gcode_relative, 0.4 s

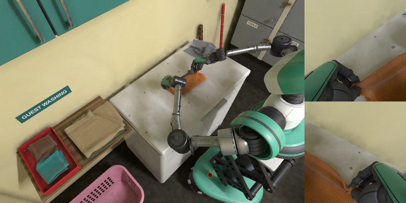R 574 -85 914, 2 27 -96, 100 7 4, 0, tips 14 48 121, 22 59 127, 1 57 127, -13 49 122, -27 52 109. L 590 123 915, 3 -15 -99, -100 9 -4, 0, tips 18 -48 121, 24 -60 127, 4 -51 124, -13 -49 122, -28 -52 109. Base. Camera 39 695 1906, 45 -34 -83, -65 -76 -4

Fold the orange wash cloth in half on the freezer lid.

T1 G91 G1 X15.2 Y-1.8 Z-21.1 A-1.7 B0.1 C-0.7 S0.0
T1 M100 (little) 0.0 -1.0 0.0
T2 G91 G1 X20.2 Y-2.4 Z-25.7
